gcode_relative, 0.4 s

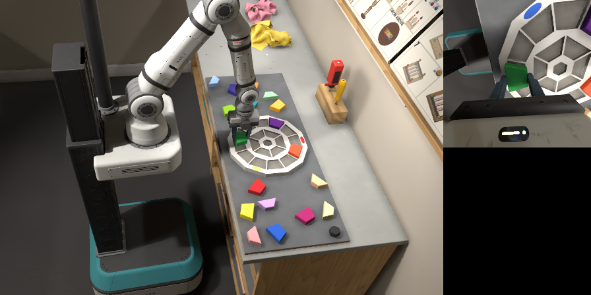R 416 16 82, 0 -1 -100, 100 -3 0, 44. Base. Camera 26 -1119 1311, 18 65 -74, 98 -20 6

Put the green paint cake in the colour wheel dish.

G91 G1 X-1.1 Y-2.4 Z-2.6 A0.3 B-0.1 C-0.5 S34.1
